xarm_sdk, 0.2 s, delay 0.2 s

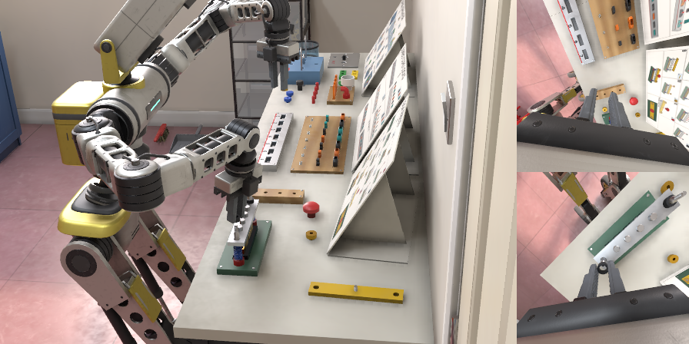R 343 -188 149, -15 8 -98, 48 88 0, 18. L 371 291 289, 0 0 -100, 88 -48 0, 23. Base. Camera 709 -1606 986, -19 87 -45, 98 19 -5
right.set_servo_cartesian([343.0, -187.8, 149.2, 180.0, -10.0, 151.3])
right.set_gripper_position(142)
left.set_servo_cartesian([370.9, 291.1, 289.0, 179.9, 0.1, 61.4])
left.set_gripper_position(176)
base.move(0.0, 0.0, 0.0)

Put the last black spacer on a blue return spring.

right.set_servo_cartesian([343.3, -188.5, 144.3, 180.0, -10.0, 151.3])
right.set_gripper_position(0)
left.set_servo_cartesian([371.0, 291.2, 289.1, 179.9, 0.1, 61.4])
base.move(0.1, 0.0, 0.0)
